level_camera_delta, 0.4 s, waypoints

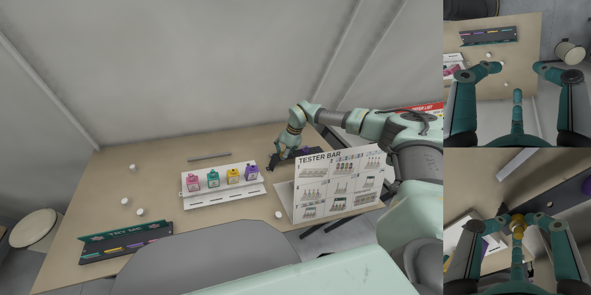R 298 584 488, 0 100 0, 67 0 -74, 25, tips 0 -19 146, 19 11 147, -17 10 146. L -513 295 129, 0 100 -1, -80 0 -60, 58, tips 0 37 147, 32 -18 146, -33 -18 147. Base. Head -12 48. Camera 1518, 0 74 67, 100 0 0

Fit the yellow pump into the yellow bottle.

R500457500500500500485t500508497i488492494m511494494 L500500500500500500501t500500499i501501500m499500500 B500500500
